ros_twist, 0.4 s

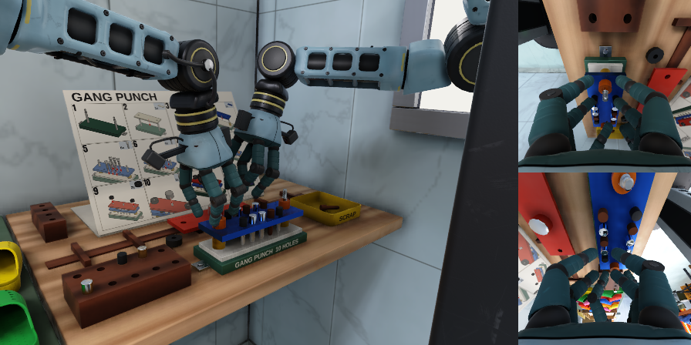R 370 -103 115, -3 34 -94, -100 -7 1, 17, tips 19 -16 131, 19 17 131, -19 16 131, -19 -16 131. L 341 -30 96, 2 -21 -98, 100 9 0, 28, tips 19 22 131, 19 -22 131, -19 -22 131, -19 22 131. Base. Camera -121 232 295, 77 -58 -25, -59 -80 3

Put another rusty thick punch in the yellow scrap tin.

right_twist: {linear: {x: 0.000, y: 0.000, z: -0.052}, angular: {x: 0.00, y: 0.00, z: 0.00}}
right_gripper: {position: 0.017}
right_thumb: {thumb_x: 0.000, thumb_y: 0.000, thumb_z: 0.000}
right_index: {index_x: 0.000, index_y: 0.000, index_z: 0.000}
right_middle: {middle_x: 0.000, middle_y: 0.000, middle_z: 0.000}
right_ring: {ring_x: 0.000, ring_y: 0.000, ring_z: 0.000}
left_twist: {linear: {x: -0.001, y: 0.001, z: -0.045}, angular: {x: 0.00, y: 0.00, z: 0.00}}
left_gripper: {position: 0.028}
left_thumb: {thumb_x: 0.000, thumb_y: 0.000, thumb_z: 0.000}
left_index: {index_x: 0.000, index_y: 0.000, index_z: 0.000}
left_middle: {middle_x: 0.000, middle_y: 0.000, middle_z: 0.000}
left_ring: {ring_x: 0.000, ring_y: 0.000, ring_z: 0.000}
cmd_vel: {linear: {x: 0.000, y: 0.000}, angular: {z: 0.000}}
